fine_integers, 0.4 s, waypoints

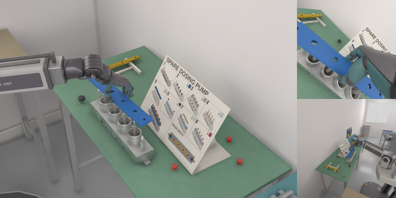R 613 -178 181, -1 0 -100, 98 18 -1, 52, tips 17 13 123, 20 80 123, 4 80 123, -13 80 119, -28 85 105. Base. Camera 86 -1389 1220, 38 68 -63, 87 -49 -1
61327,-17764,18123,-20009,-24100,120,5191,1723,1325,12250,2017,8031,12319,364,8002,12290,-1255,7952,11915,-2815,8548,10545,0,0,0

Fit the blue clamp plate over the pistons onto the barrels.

60798,-19365,17305,-21129,-23126,173,3692,1795,4770,11207,2085,6163,12122,417,6708,11993,-1257,7474,11892,-2806,8574,10566,-14,-5,0
